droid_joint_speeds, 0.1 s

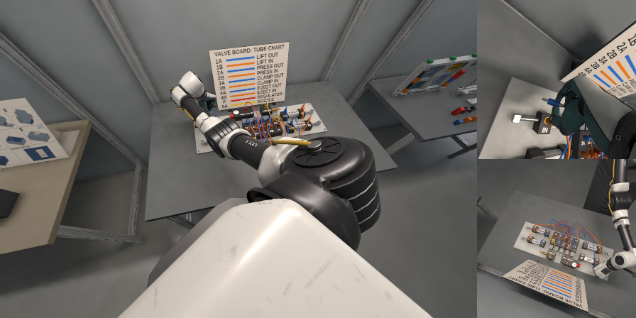R joints 49 8 40 -19 -80 44, 589 -381 84, -30 6 -95, 59 -78 -23, 1, tips 18 35 105, 19 57 107, 7 45 63, -10 42 57, -22 42 51. Torso joints 429. Base. Head -45 60. Camera 42 -51 695, 35 -35 -87, -71 -71 0

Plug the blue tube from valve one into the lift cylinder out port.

[-0.24, 0.00, 0.48, -0.42, -0.20, -0.48, 1.00, 0.000, 0.000, 0.000, 0.000, 0.000, 0.000, 0.000, 0.000, 0.000, 0.000, 0.000, 0.000, 0.000, 0.000, 0.000, 0.000, 0.000, 0.000, 0.00, 0.00, 0.00]
